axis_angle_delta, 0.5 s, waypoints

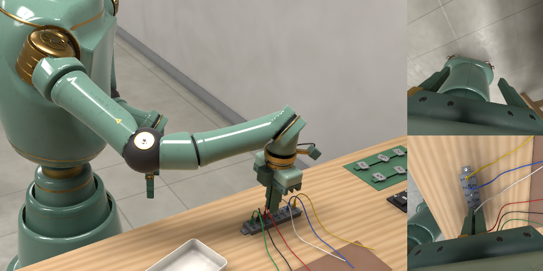R 607 -329 871, 0 0 -100, 57 -82 0, 4. L 283 -7 670, 0 0 -100, 0 -100 0, 110. Camera 462 -1193 1555, -2 86 -51, 100 6 5

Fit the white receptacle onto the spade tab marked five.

right position: 0.0 0.0 2.0; rotation: -0.07 1.00 0.05 0.8; gripper: 2.8
left position: 0.1 -0.1 0.0; rotation: 0.59 0.80 -0.09 0.1
